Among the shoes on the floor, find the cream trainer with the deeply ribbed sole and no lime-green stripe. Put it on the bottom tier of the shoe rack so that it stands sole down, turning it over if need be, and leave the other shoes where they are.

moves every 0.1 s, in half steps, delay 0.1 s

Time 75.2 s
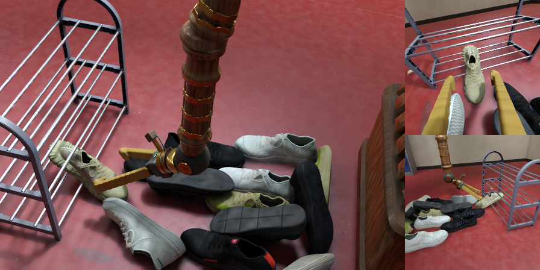C545 R439787493425558533540500591120

R470544516
R466556518
R464554514
R469550514
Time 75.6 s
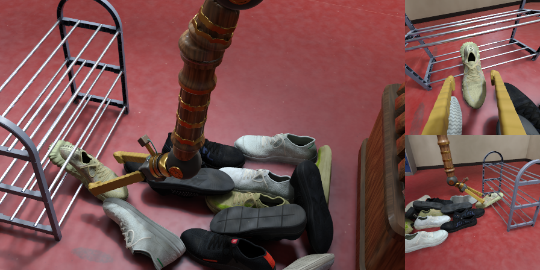C545 R433796497426558533541500591120

R469540514
R470534513
R472530512
R483518507
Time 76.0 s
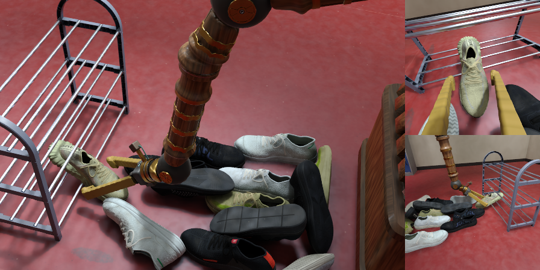C545 R426805499426558533541500591120

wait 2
R503500501500500500460
R501500502500500500460
R500500500500500500460
hold
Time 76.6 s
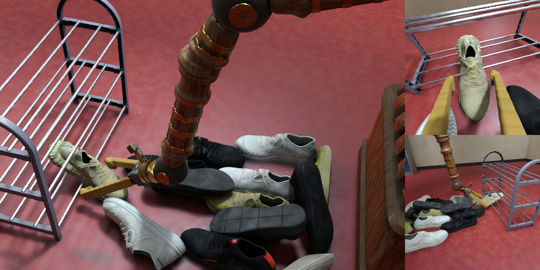C545 R425806500425558533540500591120

hold
R500500500500500500460
R500500500500500500460
R500500500500500500460
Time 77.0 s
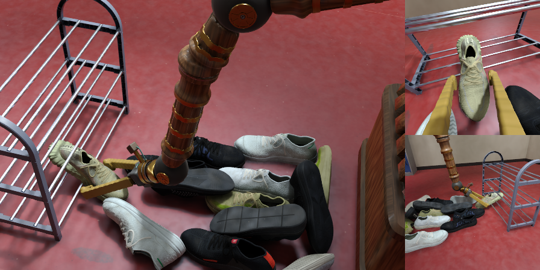C545 R425806500425558533540500591103

R500500500501500502490
R500498500500500500490
R500500500500500500490
R500500500500500500490
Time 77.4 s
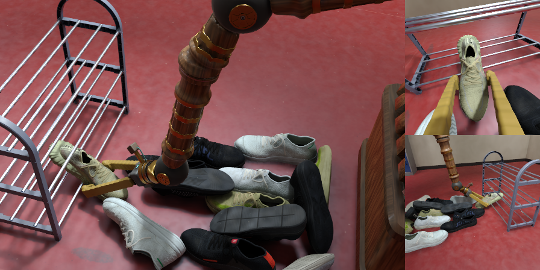C545 R425807500425558533540500591092

R500500500500500500490
R498498501500500500490
R498498501500500500490
hold
